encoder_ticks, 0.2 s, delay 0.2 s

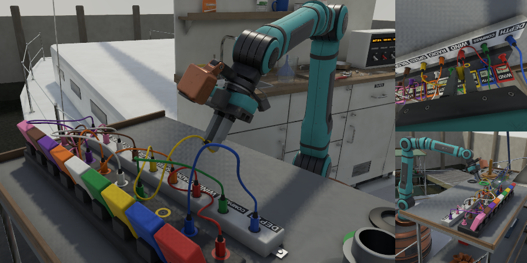R joints 8 3 96 -12 50 22, 790 -141 146, 50 -23 -83, 42 91 0, 16. Camera 1389 131 436, -83 -42 -37, -46 89 0
2141,2078,3139,1911,2612,2294,16

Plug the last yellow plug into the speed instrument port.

2160,2141,3130,1861,2365,2285,1
